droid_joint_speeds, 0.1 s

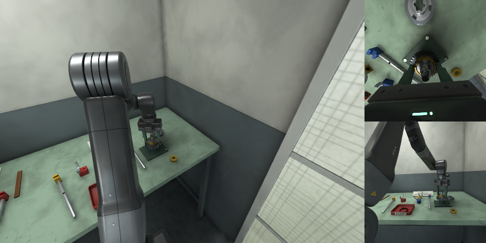R joints 21 38 80 0 63 13, 524 -244 928, -1 0 -100, -55 -83 0, 57. Torso joints 409. Base. Camera -93 -48 1470, 70 -44 -56, -53 -85 0

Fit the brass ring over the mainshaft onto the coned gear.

[0.00, 0.00, 0.00, 0.00, 0.00, 0.00, 0.32, 0.000, 0.000, 0.000, 0.00]
